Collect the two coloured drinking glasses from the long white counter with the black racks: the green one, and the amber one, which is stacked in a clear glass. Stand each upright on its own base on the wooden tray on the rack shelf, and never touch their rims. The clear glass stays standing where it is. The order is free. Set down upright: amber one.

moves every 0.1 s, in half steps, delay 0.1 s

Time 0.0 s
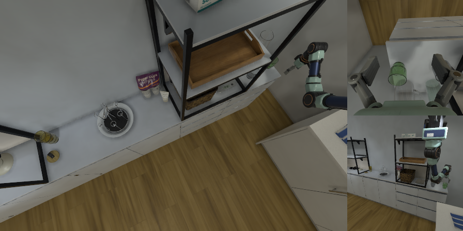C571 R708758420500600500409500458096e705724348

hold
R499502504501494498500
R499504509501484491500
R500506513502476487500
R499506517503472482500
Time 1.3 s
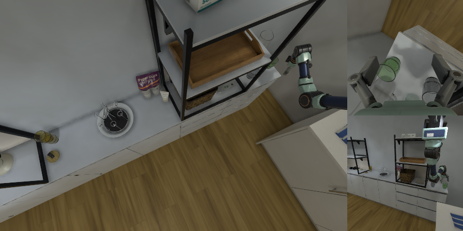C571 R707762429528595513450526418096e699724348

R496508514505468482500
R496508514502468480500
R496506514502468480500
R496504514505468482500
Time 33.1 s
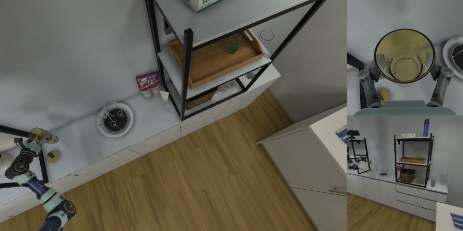C571 R298730299488551585599500514079e352729197

R593442484500528500500
R590442485502528499500
R580450488501524498500
R566458490499520498500
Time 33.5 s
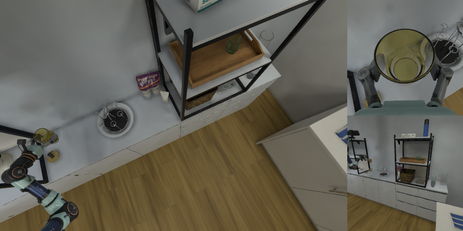C571 R317717295503551586600501496079e355730195

R538476495500514500500
R514492498
hold
R501498502
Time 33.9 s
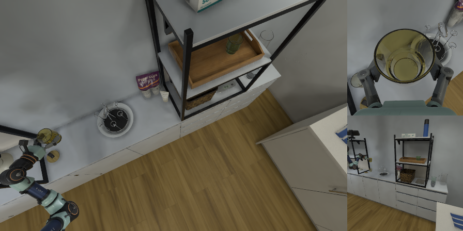C571 R326712293512551585599500487079e355730196

hold
B499498500
B498493500
B495486500
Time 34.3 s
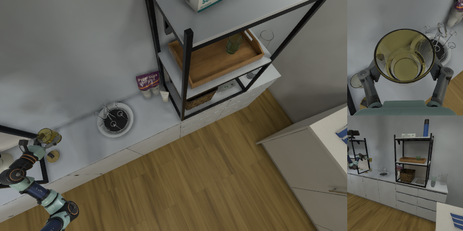C571 R326712294512551585599500486079e355730196

B493481500
B491476500
B490471499
B488465499
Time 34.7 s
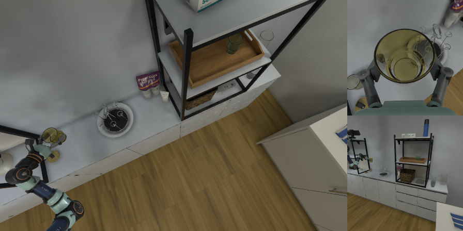C571 R334712295512551585599500486079e364730197

B486460500
B485456500
B484452499
B482448499
